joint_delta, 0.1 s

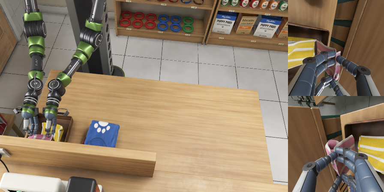R joints -18 31 50 -110 -13 -61, 825 -20 141, 71 15 -69, -70 2 -71, 0, tips 0 -5 141, 12 6 144, -12 7 144. L joints -17 28 57 -93 -24 -78, 812 70 143, 72 0 -69, 68 17 71, 0, tips 0 8 143, 12 -9 145, -12 -9 144. Torso joints 673. Base. Camera 1303 588 1356, -55 -6 -83, -17 99 4

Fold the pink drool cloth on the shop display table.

R500499496481497519500t500511494i500489495m500489495 L500499497491498511500t500486493i500511495m500510495 B500500500
